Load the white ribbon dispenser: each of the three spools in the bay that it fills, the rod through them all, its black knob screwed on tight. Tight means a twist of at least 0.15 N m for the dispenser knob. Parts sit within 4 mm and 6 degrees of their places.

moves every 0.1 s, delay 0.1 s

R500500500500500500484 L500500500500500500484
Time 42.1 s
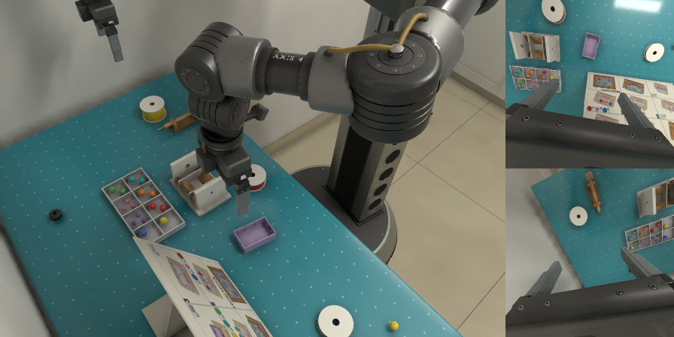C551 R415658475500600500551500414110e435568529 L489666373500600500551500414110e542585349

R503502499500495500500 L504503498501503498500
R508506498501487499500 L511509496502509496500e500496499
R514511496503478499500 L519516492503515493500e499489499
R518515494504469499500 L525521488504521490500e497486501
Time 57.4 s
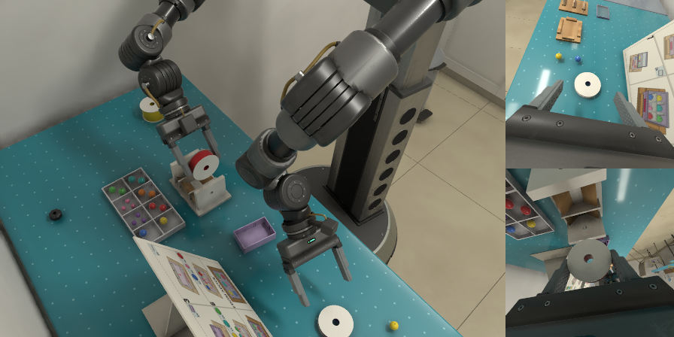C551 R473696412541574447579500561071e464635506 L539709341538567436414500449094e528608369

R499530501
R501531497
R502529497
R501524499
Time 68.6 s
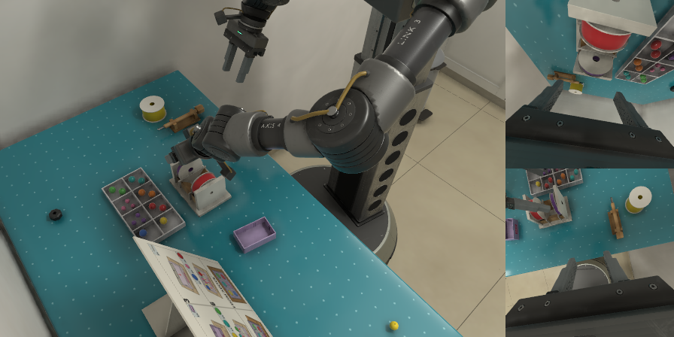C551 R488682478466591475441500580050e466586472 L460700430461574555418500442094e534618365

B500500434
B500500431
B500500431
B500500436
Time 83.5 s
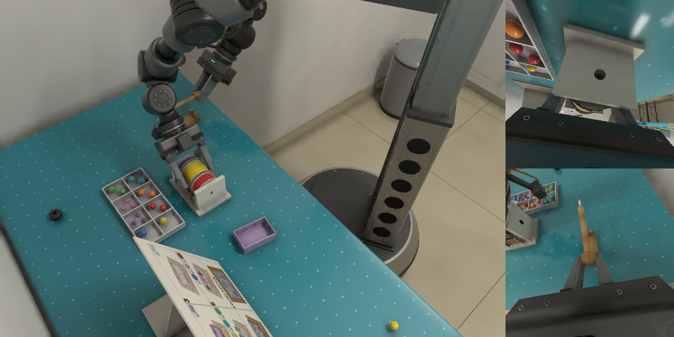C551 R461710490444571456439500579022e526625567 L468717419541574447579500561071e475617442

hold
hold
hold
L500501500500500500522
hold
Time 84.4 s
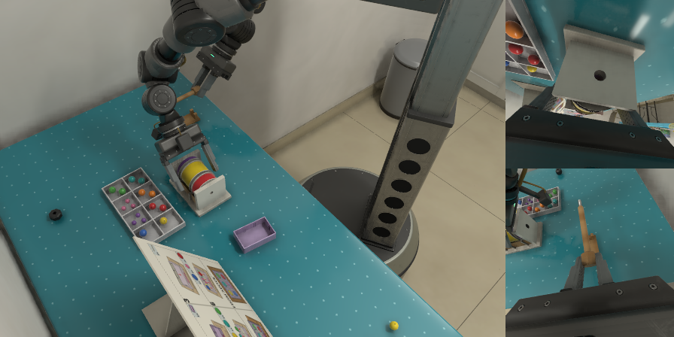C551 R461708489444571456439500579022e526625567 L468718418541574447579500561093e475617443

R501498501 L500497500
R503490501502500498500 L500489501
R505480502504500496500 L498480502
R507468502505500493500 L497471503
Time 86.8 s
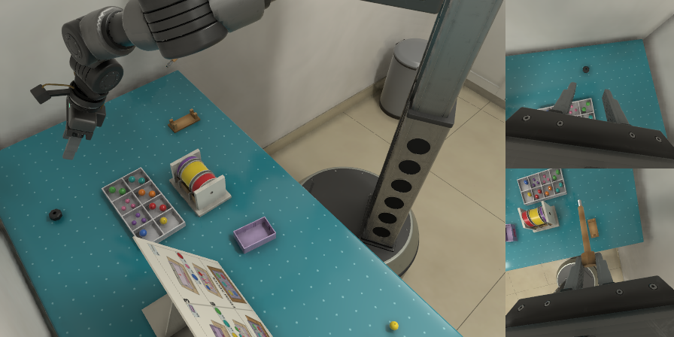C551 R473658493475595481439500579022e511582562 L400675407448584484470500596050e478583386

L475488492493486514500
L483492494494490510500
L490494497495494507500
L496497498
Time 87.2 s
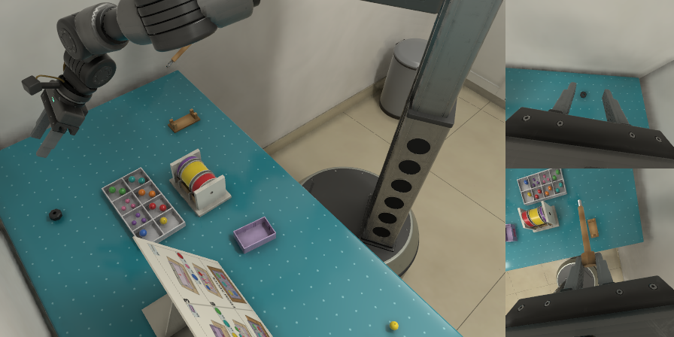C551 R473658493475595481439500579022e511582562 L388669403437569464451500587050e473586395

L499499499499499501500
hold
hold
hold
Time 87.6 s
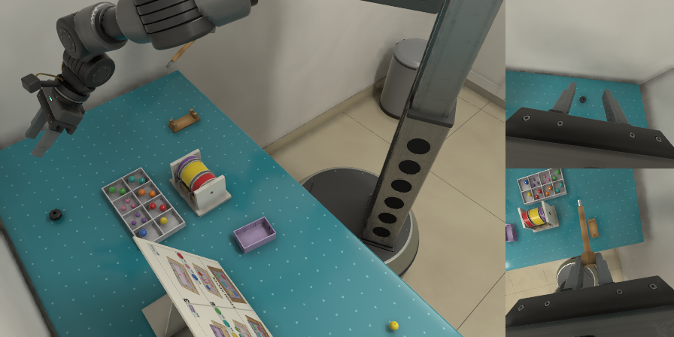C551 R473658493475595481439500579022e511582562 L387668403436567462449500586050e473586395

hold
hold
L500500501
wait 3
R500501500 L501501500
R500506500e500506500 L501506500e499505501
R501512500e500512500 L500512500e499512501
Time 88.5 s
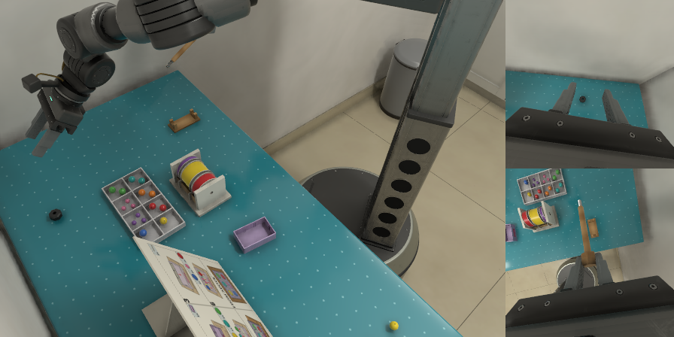C551 R473659493475595481439500579022e511582562 L388669403436567462449500586050e473586395

R501518500e500518500 L500517501e500518500
R499522501e500522500 L500522500e500522501
R500528501e500527500 L500528500e500526502
R500526500e500525500 L500526500e500525501
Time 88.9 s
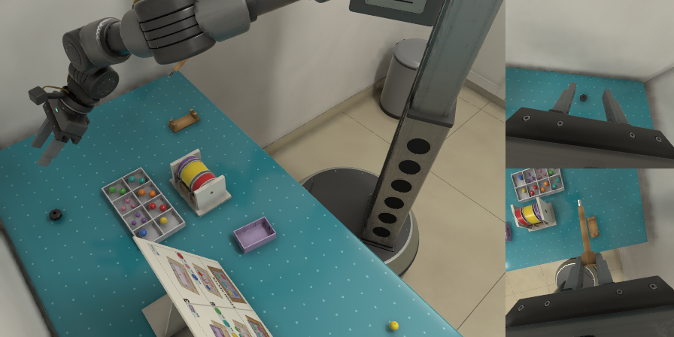C551 R473667493475595481439500579022e511589562 L388678403436567462449500586050e473593396

R500523500e500523500 L500523500e500523500
R500523500e500523500 L500523500e500523500
R501523500e500523500 L501522500e500523500
R501522500e500522500 L501521500e500522500
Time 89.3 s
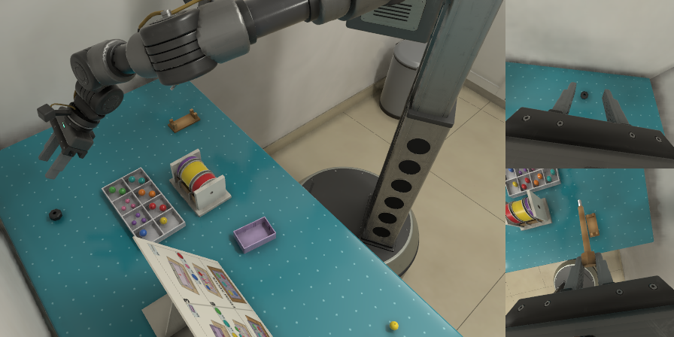C551 R473678493475595481439500579022e511600562 L387688403436567462449500586050e473604396

R500520500e500521500 L500520500e500521500
R500520500e500521500 L500521500e500521500
R500521500e500521500 L500521500e500522500
R501521501e500521500 L500521500e500522500
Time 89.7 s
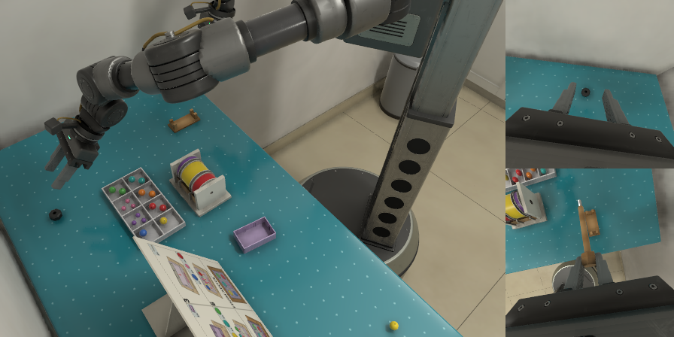C551 R473687493475595481439500579022e511609562 L387697403436567462449500586050e473613396

R501521501e500521501 L500521500e500521500
R500520500e500521500 L501520500e500521500
R500518500e500520500 L501518500e500520499
R500514500e500517500 L500514500e500518498
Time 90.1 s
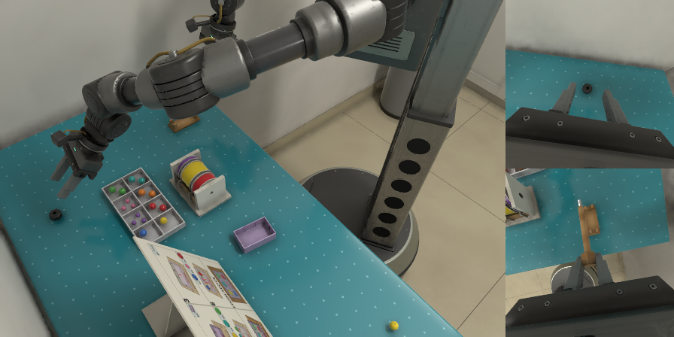C551 R473696493475595481439500579022e511618562 L388706403436567462449500586050e473622396

R500508500 L500508500
hold
hold
hold
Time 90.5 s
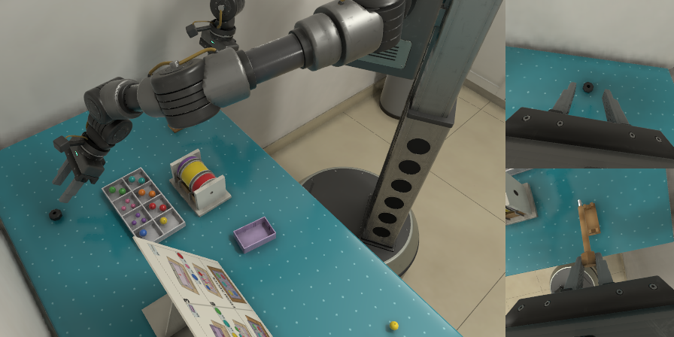C551 R473699493475595481439500579022e511622562 L387709403436567462449500586050e473626395

hold
hold
hold
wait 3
L495509498
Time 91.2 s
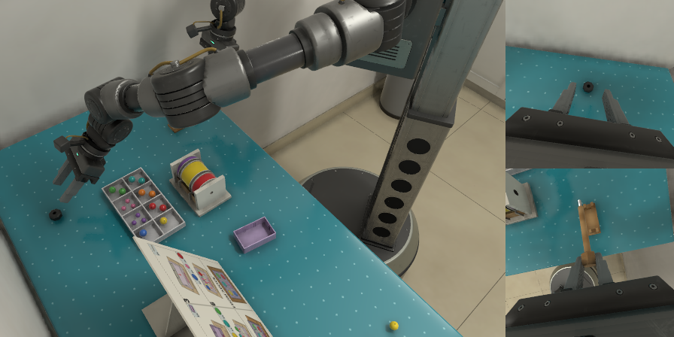C551 R473699493475595481439500579022e511622562 L387709403436567462449500586050e473626396

L490519496
L485528493
L483530491
L485528491
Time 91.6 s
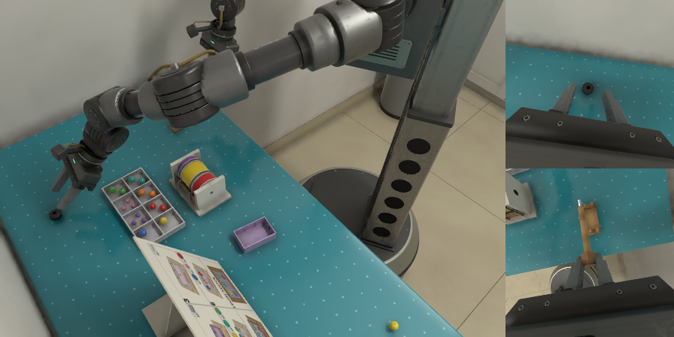C551 R473699493475595481439500579022e511622562 L384716402436567462449500586050e472632400

L489522493
L492515495
L494510496
L497506499
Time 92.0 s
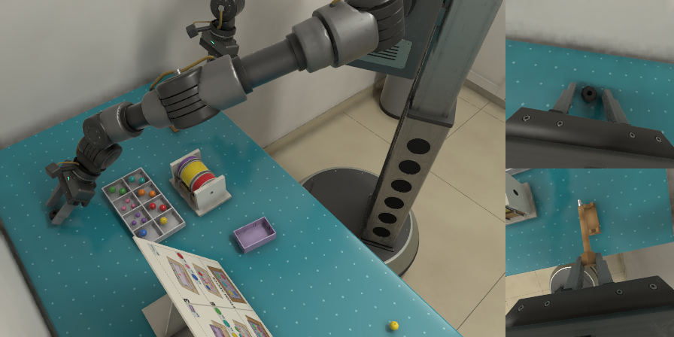C551 R473699493475595481439500579022e511622562 L378726398436567462449500586050e471641409

hold
hold
L500500500500500500460
L500500500500500500460
L500500500500500500460
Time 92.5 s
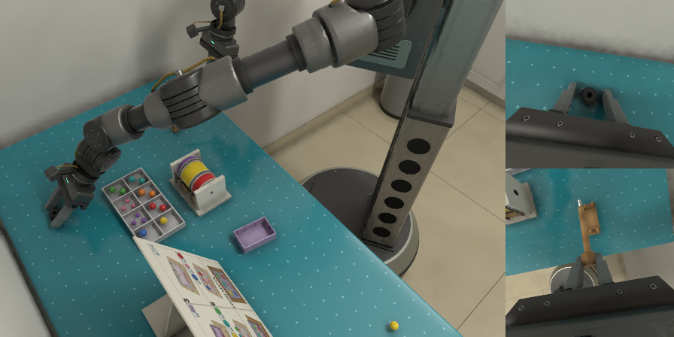C551 R473699493475595481439500579022e511622562 L377728398436567462449500586049e472643411

L500500500500500500460
L500500499500500500469
hold
L500498500
L501490500
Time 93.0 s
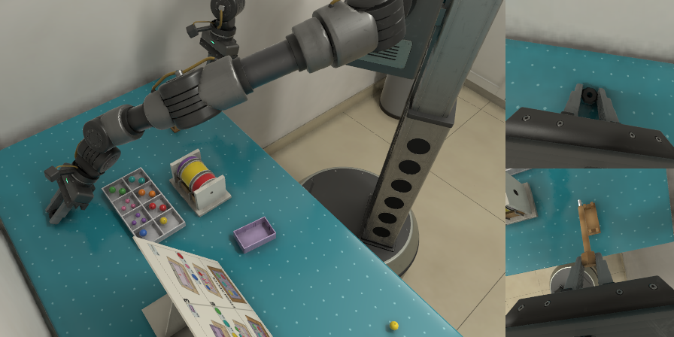C551 R473699493475595481439500579022e511622562 L377728398436567462449500586028e472644411

L500481500
L500472500
L501466500
L501468500
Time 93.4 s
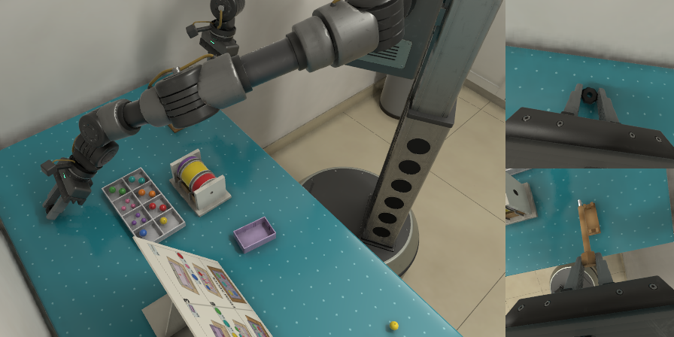C551 R473699493475595481439500579022e511622562 L377721398436567462449500586028e471638407

L500475500
L499486500
hold
hold
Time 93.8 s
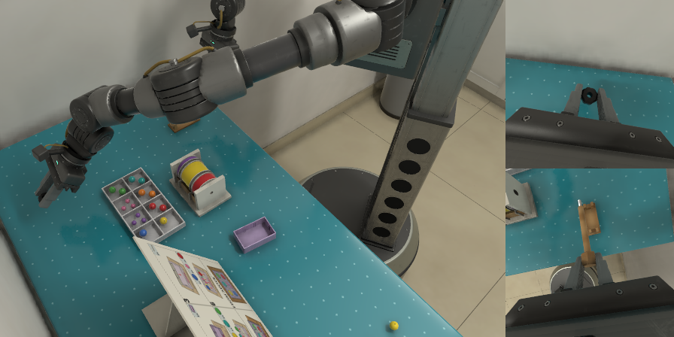C551 R473699493475595481439500579022e511622562 L377710398436567462449500586028e471630402

R501495509501501500500 L506500508501498497500
R501489520502502500500 L513498516503495494500
R500483531503502501500e500476519 L520496525505493490500
R501479538504502501500e502468523 L526495532507491487500e491490522
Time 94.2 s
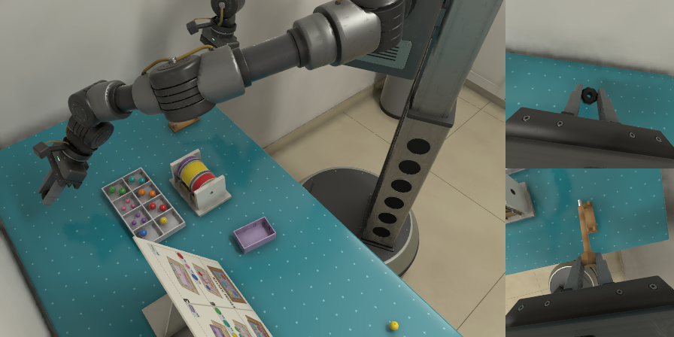C551 R473696498475595483440498580022e511618567 L381710402442572462446501584028e470629404

R501478539505503500500e504464523 L530494539509489484500
R500480535504503500500e504470517 L533493542510487483500
R501486526504502500500e504481514 L536495544511487482500
R500490517e503490510 L535494545512487483500
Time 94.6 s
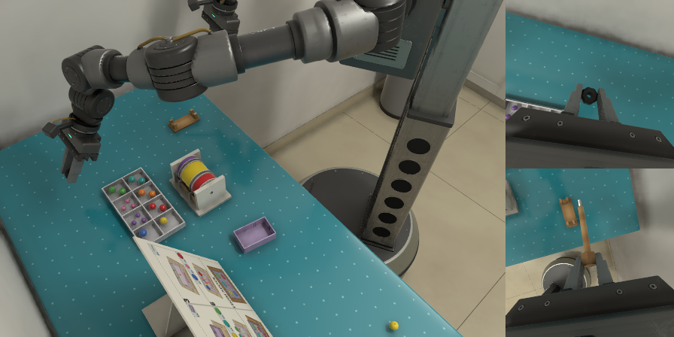C551 R473688512473596489443493582022e512607574 L392708416462585464435503576028e467625413

R500495509501501500500e501495504 L535494546513486483500e494491534
L535493546514486484500e494487530
L535492546514486485500e497484523
L535491545515486485500e498487516
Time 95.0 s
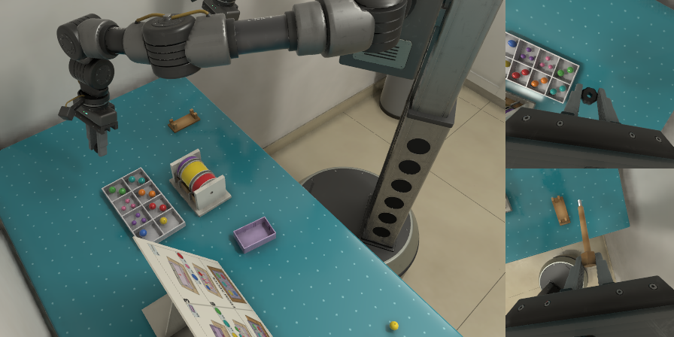C551 R473686517473596492444491582022e513604577 L406705435489596476423507563028e465621425

L534491547516486486500e499488509
L534491548517485487500e499488500
L533491547517485488500e499488491
L533491547518485488500e502491483
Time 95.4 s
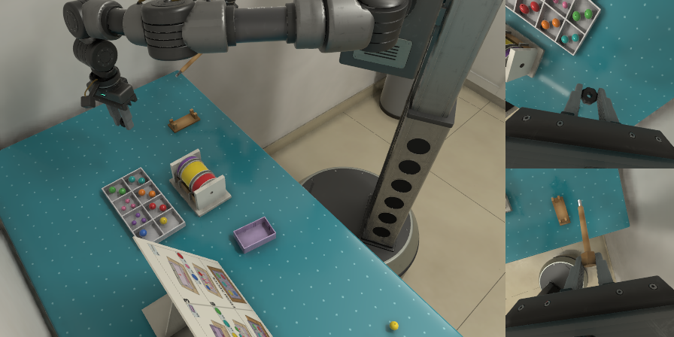C551 R473686517473596492444492582022e513604577 L420702454510599498413510548028e464616428

L532491547518486489500e502495478
L530489546518486490500
L526490540516488492500
L522492533514489494500
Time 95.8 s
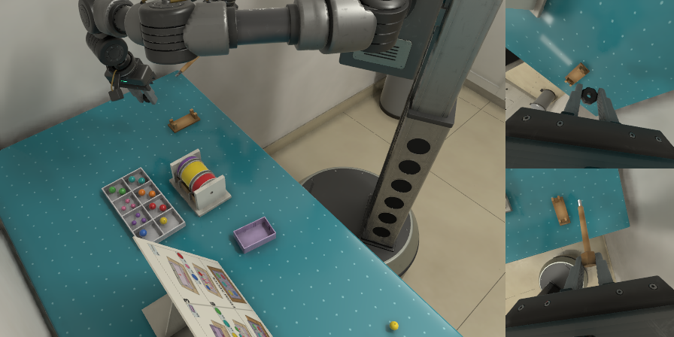C551 R473686517473596492444492582022e513604577 L435697476524593528406515530028e465615418

L515494524510492496500
L510496516507495497500
L505498508504497498500
L502499503502499499500
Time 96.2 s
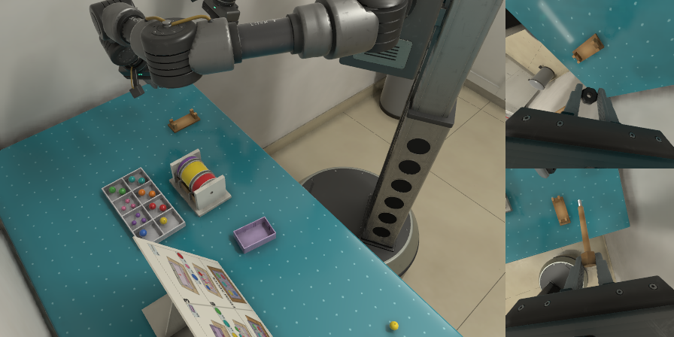C551 R473686516473596492444491582022e513604577 L441695484525588541404517523028e466619413

hold
hold
hold
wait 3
B500500503
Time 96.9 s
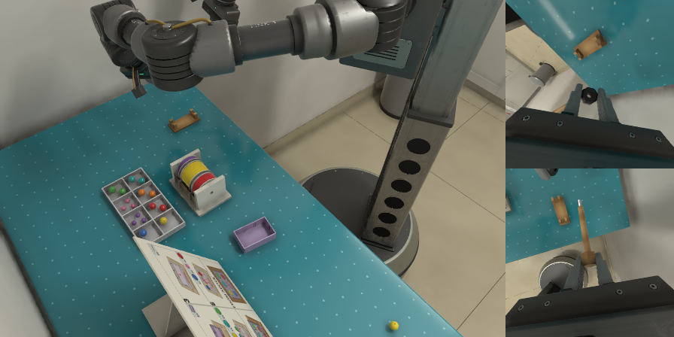C551 R473686517473596492444491582022e513604577 L441695485525587543404517522028e467619412

B500500511
B500500522
R500500498 L500500498 B500500534
L500500497 B500500545
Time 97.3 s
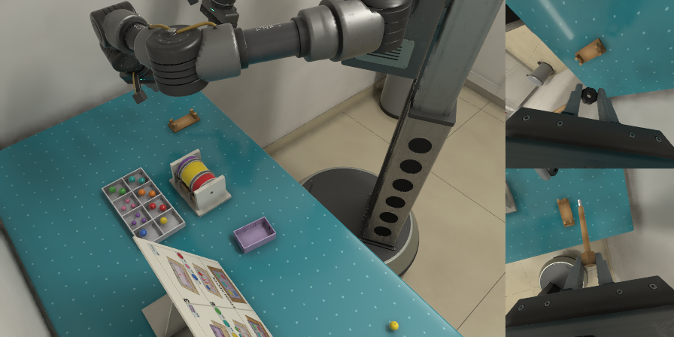C551 R472686511473596490440492580022e510604574 L441695478524587544403517518028e469619408

B500500555
L501499498 B500500563
R501499499 B500500569
B500500574
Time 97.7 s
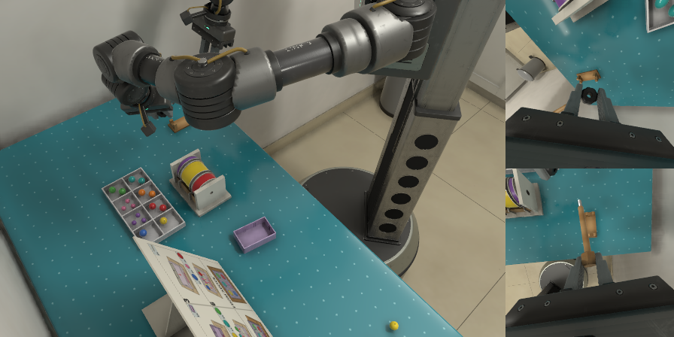C551 R470686489476596486428492568022e498605559 L446695450516587547401517501028e484619388

B500500576
B500500578
R500500500 L501500500 B500500577
B500500574
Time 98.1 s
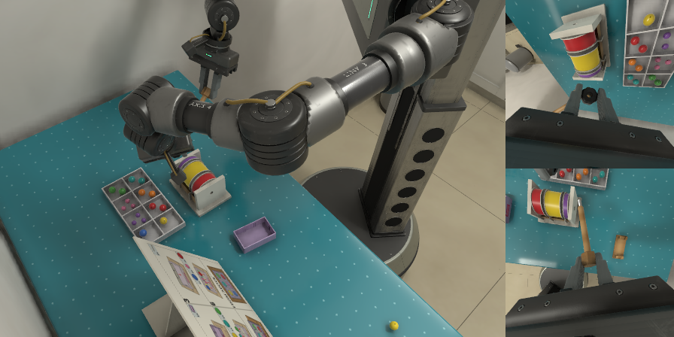C551 R474686459479596481414492550022e485604534 L459695416504587550404517478028e510619365

B500500570
B501500564
B501500555
L499500501 B500500546
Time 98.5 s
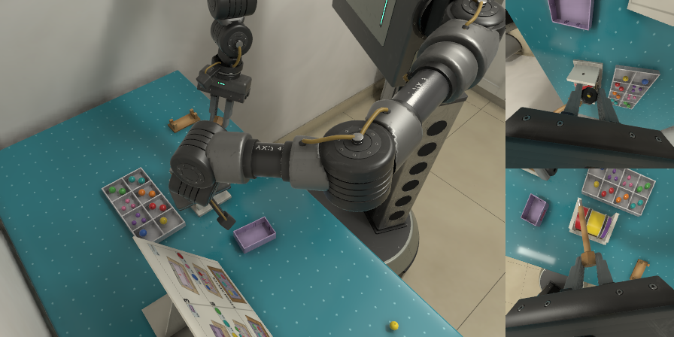C551 R482686434484596477405491531022e478605509 L477695389494587550410517459028e538620349

B500500535
R500499502 L499499502 B500500524
L499499502 B500500512
R498500502 L498500502
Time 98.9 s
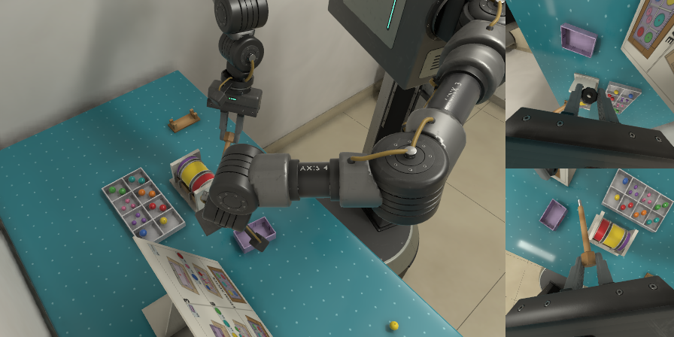C551 R488686423486596476403491522022e476605495 L486695378489587549415517451028e554620343

L499500502
hold
hold
hold
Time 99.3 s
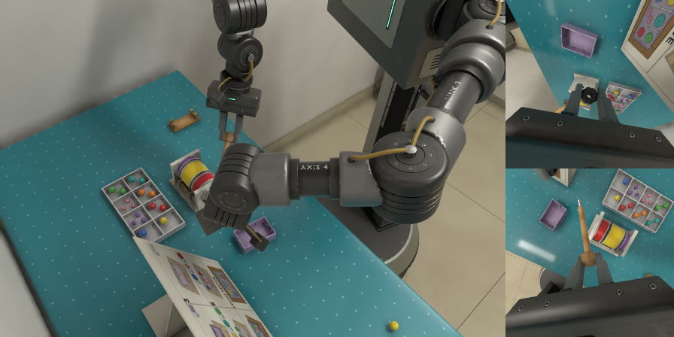C551 R488686423486596475403492522022e476605494 L486695378489587549415517451028e554620343

R491501501498497499500
R480503504495494498500
R468506508492491497500
R460509511490489497500
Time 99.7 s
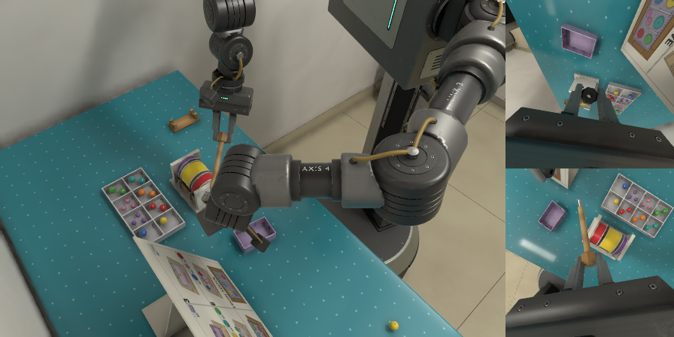C551 R482687424489595471402494516022e473606499 L486695378489587549415517451028e554620343

R453511514489487497500
R450512518489486497500
R449513521490486498500
R450514523490486498500
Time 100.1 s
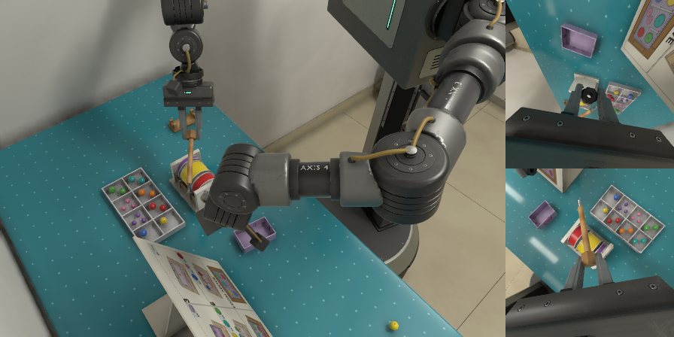C551 R462692431501590456400500498022e466613519 L486695378489587549415517451028e554620343

R451516526490486498500
R453517528490486498500
R456520532491486498500
R461522534491486498500
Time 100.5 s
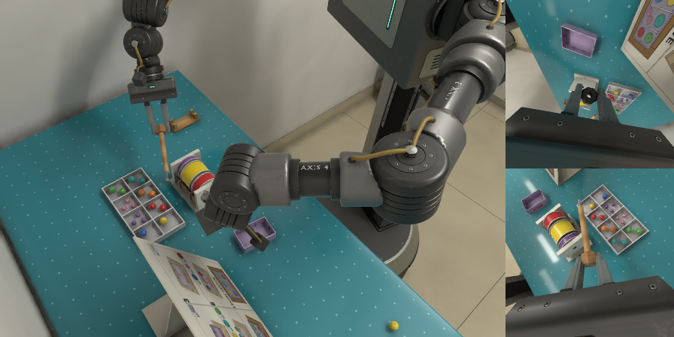C551 R440700444516582445403501474022e463622532 L486695378489587549415517451028e554620343

R471528535491484498500
R482532534491482497500
R497532527493482497500
R508528519495483498500
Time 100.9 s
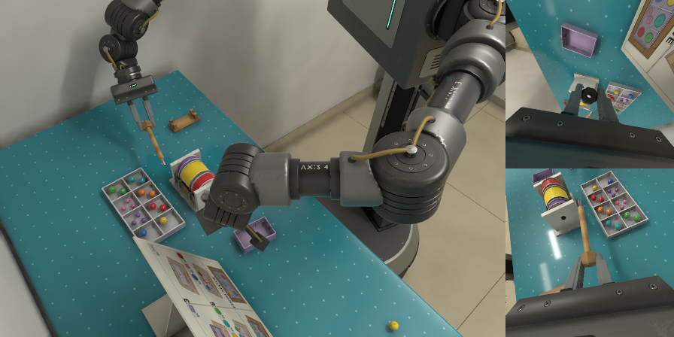C551 R431711457531574441411501454022e465629529 L486695378489587549415517451028e554620343

R512521511496487498500
R511513506498491499500
R507507503
hold
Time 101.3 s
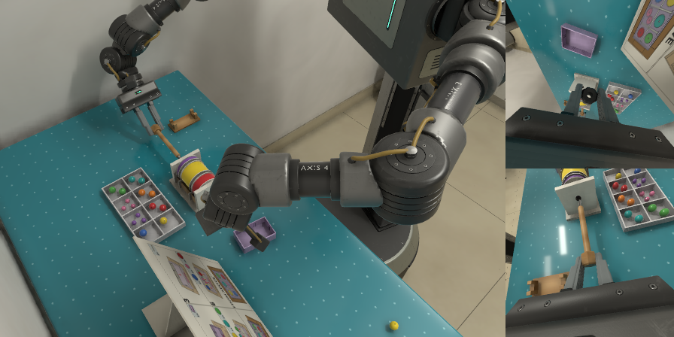C551 R436719461543571444421500439022e468638522 L486695378489587549415517451028e554620343

hold
hold
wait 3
R502499495499499499500
R505499490
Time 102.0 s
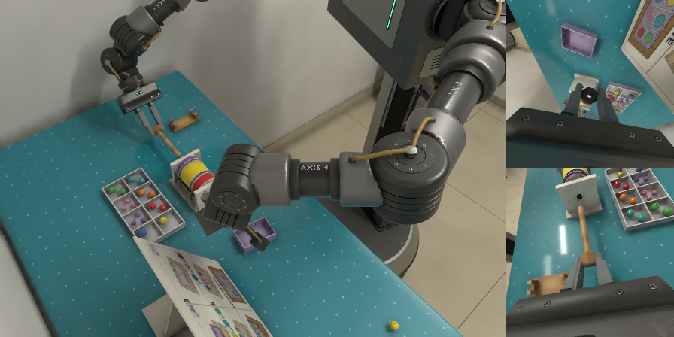C551 R436719461543571444421500439022e468638522 L486695378489587549415517451028e554620343

R509500486
R511499485
R513499484
R514499482
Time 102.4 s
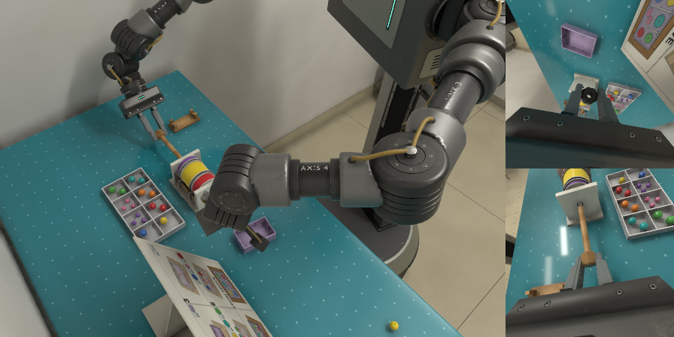C551 R439719456544570444421500438022e468638520 L486695378489587549415517451028e554620343

R517500478
R519500476
R520499476
R519499476
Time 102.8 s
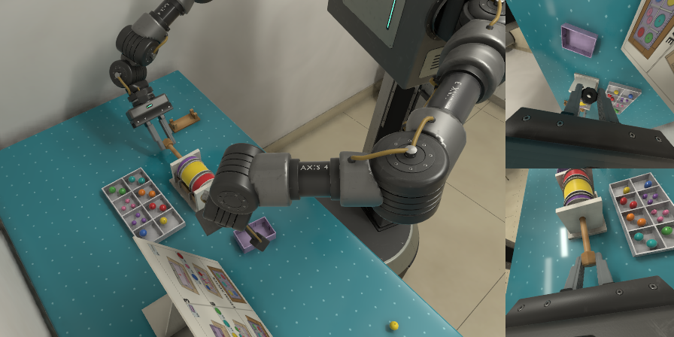C551 R446719447544570444421500438022e469637518 L486695378489587549415517451028e554620343

R515499480
R512499484
R510499487
R510499488
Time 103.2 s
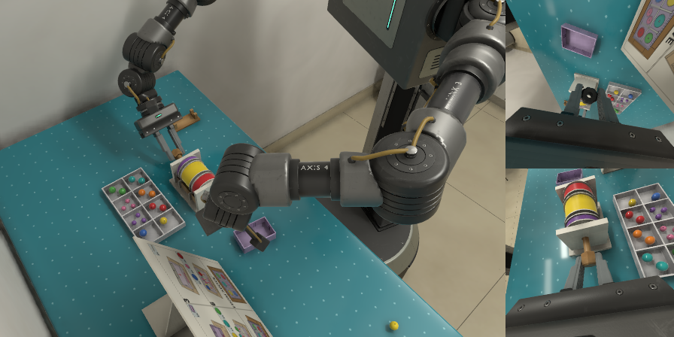C551 R452719438544571444421500438022e469637516 L486695378489587549415517451028e554620343

R510499488
R509499489
R506499493
hold
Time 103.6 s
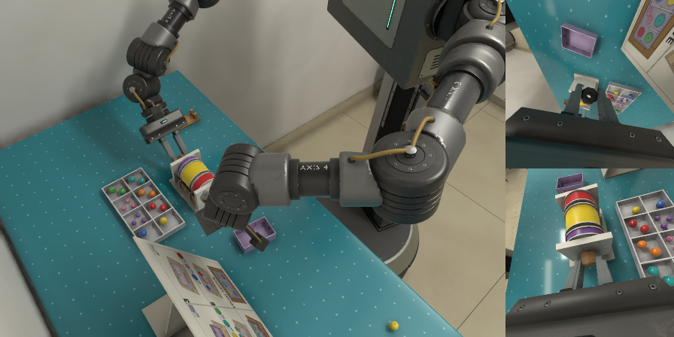C551 R456719433544571444421500438022e470637513 L486695378489587549415517451028e554620343

hold
R502498498
L501500501
L499504507502498501500
